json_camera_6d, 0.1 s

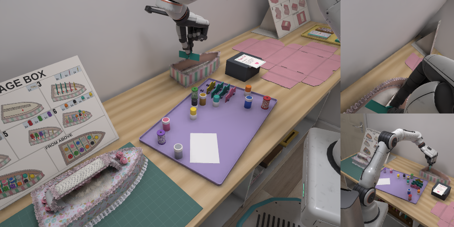R 84 -279 1009, 10 70 70, 56 -63 54, 0, tips 21 56 176, 23 74 178, 9 64 89, -15 60 80, -31 60 73. Base. Camera 570, -5 -77 -64
{"arm": {"position": [0.084, -0.279, 1.009], "rotation": [-0.822, -0.337, 0.459, 0.559, -0.625, 0.544], "gripper": 0.000, "thumb": [0.021, 0.056, 0.176], "index": [0.023, 0.074, 0.178], "middle": [0.009, 0.064, 0.089], "ring": [-0.015, 0.060, 0.080], "little": [-0.031, 0.060, 0.073]}, "base": [0.000, 0.000, 0.000]}

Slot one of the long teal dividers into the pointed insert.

{"arm": {"position": [0.078, -0.267, 1.013], "rotation": [-0.718, -0.415, 0.559, 0.685, -0.563, 0.462], "gripper": 0.000, "thumb": [0.023, 0.068, 0.172], "index": [0.025, 0.062, 0.174], "middle": [0.009, 0.064, 0.089], "ring": [-0.015, 0.061, 0.079], "little": [-0.031, 0.060, 0.073]}, "base": [0.000, 0.000, 0.000]}
